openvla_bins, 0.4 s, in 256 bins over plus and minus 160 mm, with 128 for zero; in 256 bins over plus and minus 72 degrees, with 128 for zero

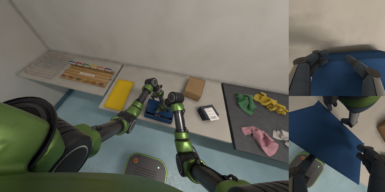R 152 102 841, 10 25 96, 86 -50 3, 101, tips 0 -61 145, 12 58 146, -12 57 146. L 121 27 962, 3 42 91, 89 40 -22, 43, tips 0 30 146, 12 -29 146, -12 -29 147. Base. Head 15 55. Camera 1698, 0 -57 -82

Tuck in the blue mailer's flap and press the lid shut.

127 141 137 132 129 127 174 128 130 128 128 128 128 128 128 128 128 128 128 128 128 128 89 128 128 128 128 128 128 128 128 128 128 128 128 128 128
